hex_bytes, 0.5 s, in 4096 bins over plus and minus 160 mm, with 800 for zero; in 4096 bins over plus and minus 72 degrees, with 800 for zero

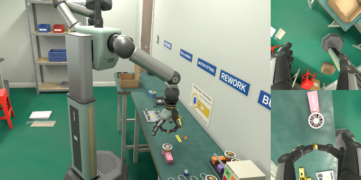R 203 628 1029, 0 100 1, -100 0 1, 10, tips 0 -16 129, 23 78 145, 0 12 131, -23 78 145. L -388 351 2047, 0 100 0, 71 0 -71, 126, tips 0 76 145, 23 -74 147, 0 -74 147, -23 -74 147. Base. Camera 727, 1 35 94, 100 -4 0

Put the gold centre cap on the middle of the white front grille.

ADB87B92A7FC8007A3FFF8008008008008008008008008008008008007FE8067FD800800800000800800800800800800800800800800800800800800800
